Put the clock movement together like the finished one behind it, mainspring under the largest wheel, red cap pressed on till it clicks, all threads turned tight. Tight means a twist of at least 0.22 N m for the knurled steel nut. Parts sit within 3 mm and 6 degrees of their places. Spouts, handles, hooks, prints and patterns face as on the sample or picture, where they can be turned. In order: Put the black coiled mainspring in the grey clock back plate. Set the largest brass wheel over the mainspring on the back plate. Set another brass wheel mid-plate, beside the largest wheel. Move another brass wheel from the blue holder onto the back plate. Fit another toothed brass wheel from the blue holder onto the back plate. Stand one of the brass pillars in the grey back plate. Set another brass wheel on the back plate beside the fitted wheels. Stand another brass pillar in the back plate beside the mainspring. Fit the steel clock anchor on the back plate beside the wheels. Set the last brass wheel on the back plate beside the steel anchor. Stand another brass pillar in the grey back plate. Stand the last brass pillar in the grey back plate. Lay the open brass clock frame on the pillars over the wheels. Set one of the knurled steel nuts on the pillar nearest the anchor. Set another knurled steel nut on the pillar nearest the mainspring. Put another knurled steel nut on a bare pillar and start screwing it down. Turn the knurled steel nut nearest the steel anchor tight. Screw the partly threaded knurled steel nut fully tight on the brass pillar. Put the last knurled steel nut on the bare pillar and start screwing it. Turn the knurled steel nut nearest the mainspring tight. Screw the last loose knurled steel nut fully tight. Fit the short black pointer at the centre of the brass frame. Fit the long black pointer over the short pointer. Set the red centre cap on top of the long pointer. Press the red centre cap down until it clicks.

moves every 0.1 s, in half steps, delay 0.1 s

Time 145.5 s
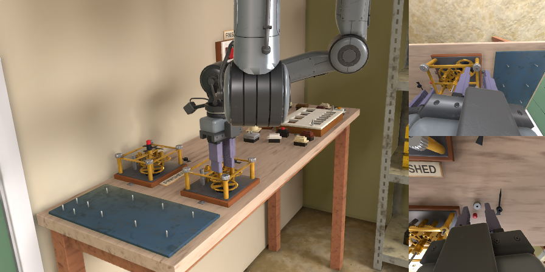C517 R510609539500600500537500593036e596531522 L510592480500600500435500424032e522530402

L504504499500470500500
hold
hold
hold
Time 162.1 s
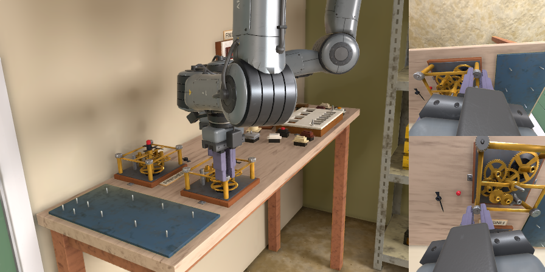C517 R506597524500600500465500406019e583530509 L511597479500600500425500434019e522530401

hold
R500500500500500500510 L500502500500500500510
R500500500500500500509 L500502500500500500509
hold
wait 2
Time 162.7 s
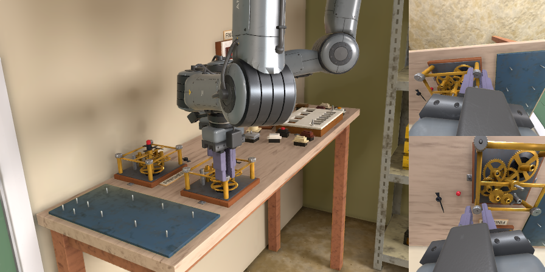C517 R506597524500600500464500407029e583530508 L511597479500600500424500435020e522530402

hold
R500500500500474500500 L500500500500472500500
R500500502500426500500 L500500500500426500500
R502500501500392500500 L502500500500394500500
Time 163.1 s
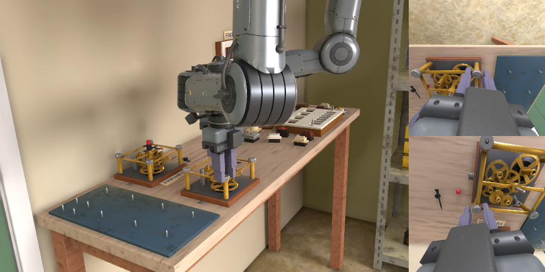C517 R505597524500600500479500402028e583530509 L511598479500600500436500423028e522530401

R502500500500382500500 L502498500502384500500
R500500498500384500500 L500498500502382500500
R500500498498384500500 L500500500500382500500
R500500502498384500500 L500500500500384500500
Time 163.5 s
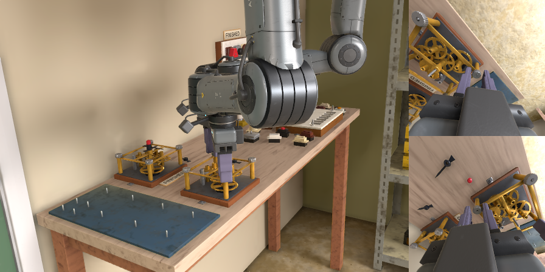C517 R505597524500600500563500422028e590531515 L511597479501600500519500402028e528529396

R500500500500384500500 L500500500500384500500
R500500498500382500500 L500500500500384500500
R500500500500382500500 L500500500498384500500
R500500500498384500500 L500500500498382500500
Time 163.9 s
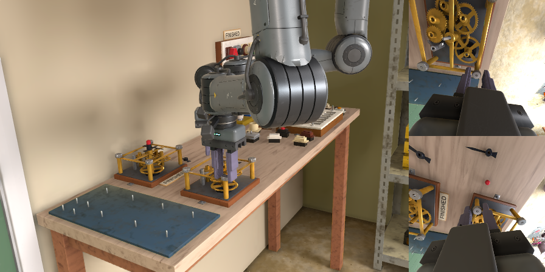C517 R506597524500600501599500512028e594531517 L511597479501600500593499463028e531528393

R500500500498384500500 L498500500500382502500
R500500500500384500500 L498500500500384502500
R500500500500382500500 L498500500500384500500
R499500502500382500500 L500500500500382500500
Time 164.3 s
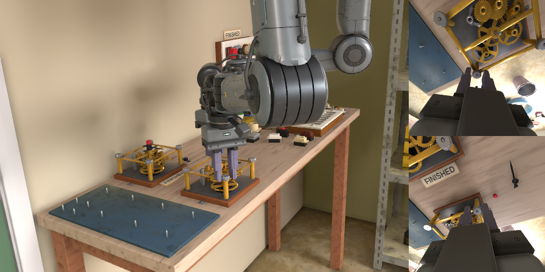C517 R506597524500600500562500578028e595531518 L511597479500600500592500539028e531528392

R500500500500384500500 L502500500500382500500
R500500500500384500500 L500500500500382500500
R500500500500382500500e478498512 L500500500500382500500
R500500500500382498500 L498500500500384500500
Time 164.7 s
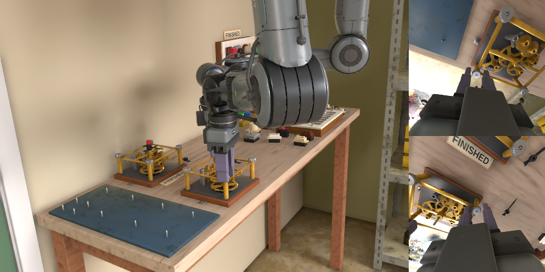C517 R506597524500600501478499598028e594531520 L511597479500600500526500596028e532528394

R498500499500382498500 L498500500500384500500
R500500498498384500500 L500500500500382500500e506506533
R500500500498384500500 L500500500498382500500
R500500502500384500500 L500500502500384500500
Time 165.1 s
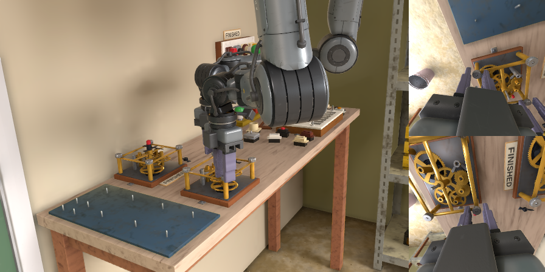C517 R506597524500600500406500533028e587531525 L511597479500600500432500574028e534530401

R498500500500382500500e477494524 L498500500500384500500e511502520
R501500498500382498500e489498507 L501502498498384500500e497500505
R501500498500384498500e499500496 L499502496498384500500e494500499
R500500500500384500500e498500500 L500500500500382500500e498500500
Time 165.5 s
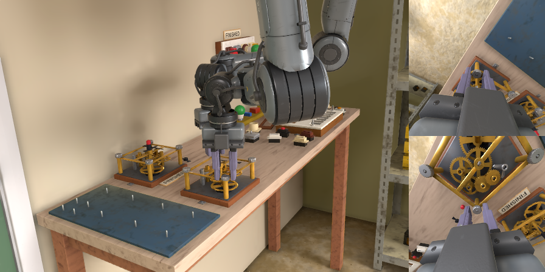C517 R506597524500600500415500447028e584530528 L511597479500600500400500494028e535530404

R500500502500382500500e500500502 L500500502500382500500e500502502
R498500500500382500500e501500498 L500500502500382500500e506500509
R500500498500382500500e502500500 L498500500500382500500
R502500500500410500472e499500504 L500500500500410500472
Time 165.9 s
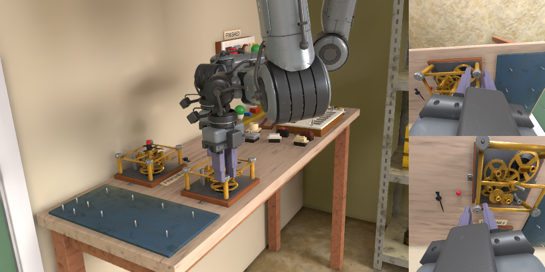C517 R505597524500600500477500403028e584530528 L511597479500600500434500425028e536530405

R500498502500456500500 L502500501500456500500
hold
hold
hold
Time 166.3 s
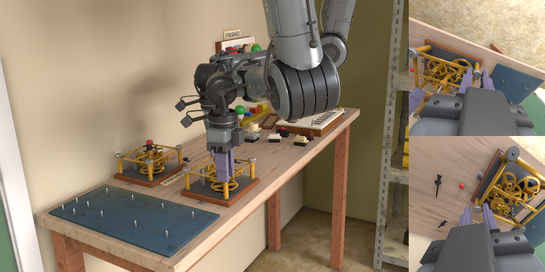C517 R505597524500600500507500400022e584530528 L511597479500600500460500408020e540530409

hold
R500502502500526500500 L500500500500528500500
R500502502500572500500 L500500500500574500500
R500502502500604500500 L500500500500604500500
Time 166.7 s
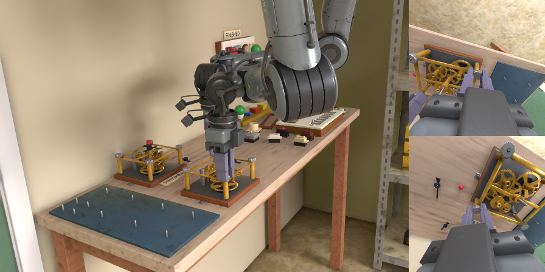C517 R505597524500600500492500400019e584530528 L511597479500600500445500416019e539530408

R500502500500614500500 L500500500500612500500
R500502500500618500500 L500500500500614500500
R500502500500618500500 L500500500500616500500
R500502500500616500500 L500500500500616500500
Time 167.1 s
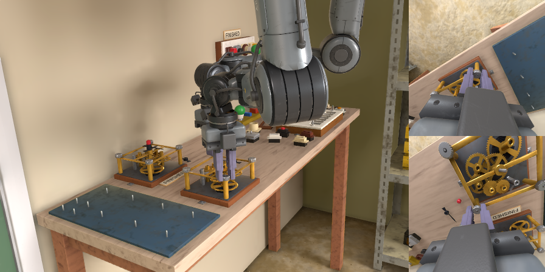C517 R506597524500600500414500449019e591531521 L511597479500600500400500497019e533529399

R500502500500616500500 L500500500500614500500
R500502500500616500500 L500500500500614500500
R500502500500616500500 L500500500500614500500
R498502500500616500500 L500500500500614500500
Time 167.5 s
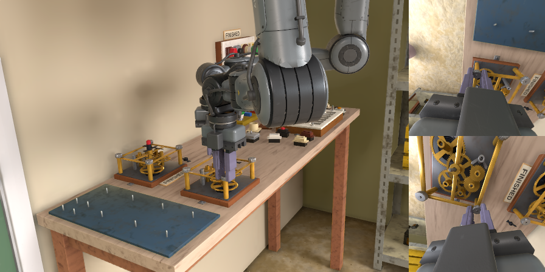C517 R506597524500600500406500533019e595531519 L511597479500600500433500574019e532528395

R498502500500616500500 L500500500500614500500
R498502500500616500500 L500500500500614500500
R498502500500618500500 L500500500500614500500
R498502500500618500500 L500500500500614500500
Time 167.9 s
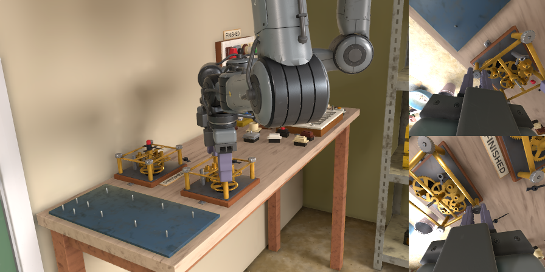C517 R506597524500600500465500594019e595531518 L511598479500600500514500599019e531528393

R498502500500616500500 L500500500500614500500
R496502501500616500500 L500500500500614500500
R496502501500616500500 L500500500500614500500
R497502503500616500500e476500485 L500500500500614500500
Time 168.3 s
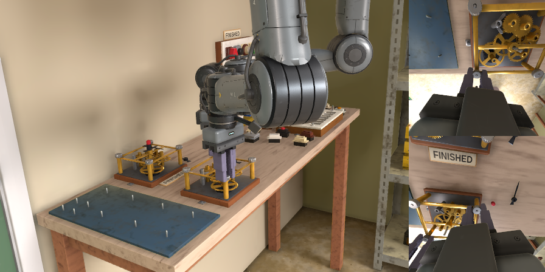C517 R506597524500600500539500592019e594531517 L511598479500600500579500562019e530528393

R497502503500616502500 L500500500500614500500
R497502503500618502500 L500500500500614500500e483506516
R499502502500618500500 L500500500500614500500
R499502502500616500500 L500500500500614500500
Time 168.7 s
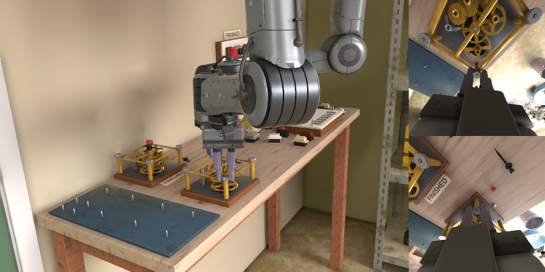C517 R506597524500600500598500519019e588531513 L511598479500600500595500469019e527529396

R499502502500616500500 L500500500500612500500
R499502502500616500500e476496477 L500500500500612500500
R499502502500616500500e491498490 L500500500500614500500
R500502502502618500500e497498497 L500500500500616500500e478500512
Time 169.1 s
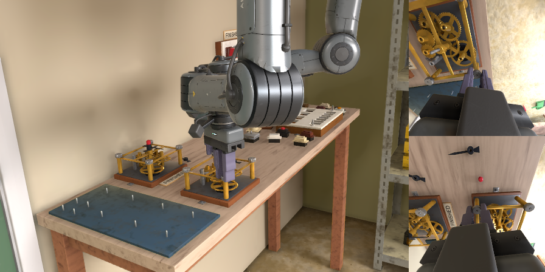C517 R506597524500600499585500447019e584530509 L511598479500600500548500412019e524530399

R500502502502618500500e497498497 L500500500500616500500e490500502
R500502502500618500500e500500498 L500500500500616500500e500500498
R498502500500618500500e499500496 L500500500500618500500e500500498
R500502502500620500500e499500496 L502500500500616500500e498500500
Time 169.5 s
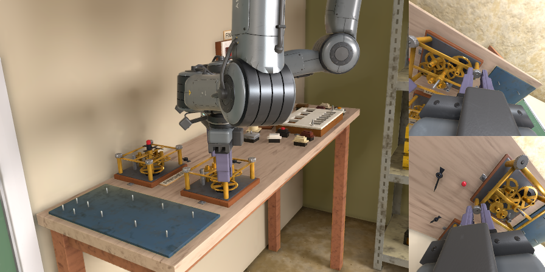C517 R506597524500600500503500400020e583530509 L511598479500600500455500411020e521530401

R500502502500618500500e497500495 L502500500500618500500e500500498
R500500502500592500500e497500495 L500500500500592500500e503500497
R500500500500546500500 L500500500500546500500
hold
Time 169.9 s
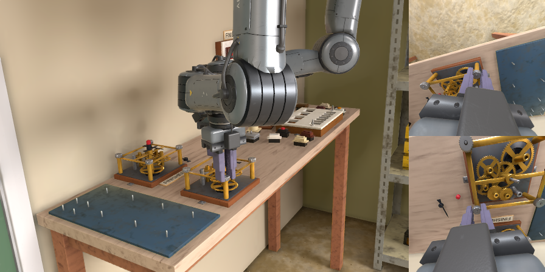C517 R506598524500600500445500416020e583530508 L511598479500600500412500452020e522530401

hold
R500500500500518500500 L500500500500518500500
R500500500500532500510 L500500500500530500500e492500502
R500500500500524500509 L498500500500524500500
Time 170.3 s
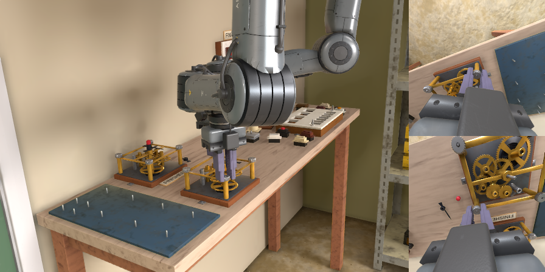C517 R506598524500600500435500424020e582529507 L511598479500600500407500463020e521530401

L500500500
R500500500
hold
hold
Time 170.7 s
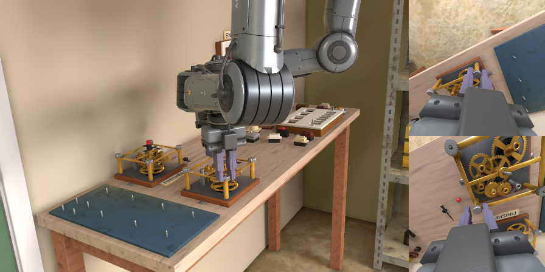C517 R506598524500600500432500427028e581529506 L511598479500600500406500467019e521530401

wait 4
R498498500500498500500
R497482505500490500500e507508544
R494468510500474500503e513510577
R490470519500444500500e514504565
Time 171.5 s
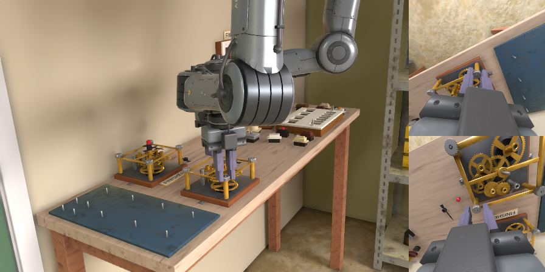C517 R505595525500600500436500423028e583530515 L511598479500600500406500467019e522530401

R483482525500414500500
R480494530500400500500
R479498532500398500500
R479502532500398500500
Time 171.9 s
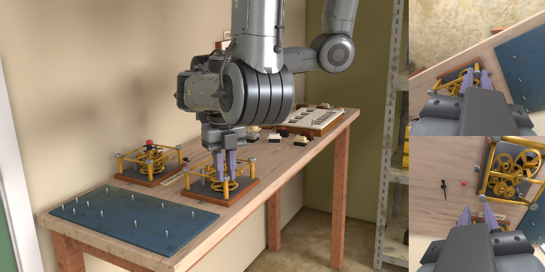C517 R502592531500600500496500400031e584530519 L511598479500600500406500467019e521530401

R479506532498398500500
R479508530498398500500
R479508530500396500500
R479510532500396502500
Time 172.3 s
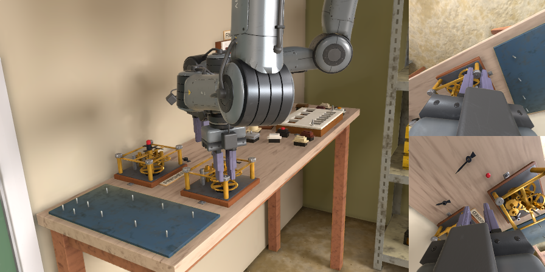C517 R497593538501600500568499426031e582530519 L511598479500600500406500467019e521530401

R479512532500398502500
R481514531500398500500
R479512532500396500500
R477514532498396500500
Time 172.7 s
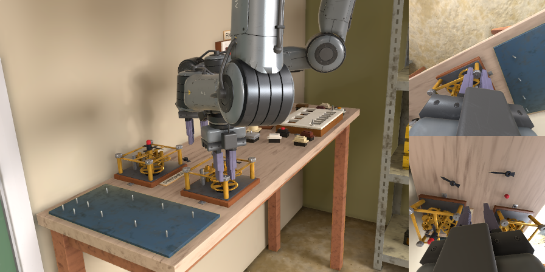C517 R493595544500600500599500486031e579530521 L511598479500600500406500467019e521530401

R479516532500398500500
R479518532500398500500
R481520531500398500500
R479520530498398500500
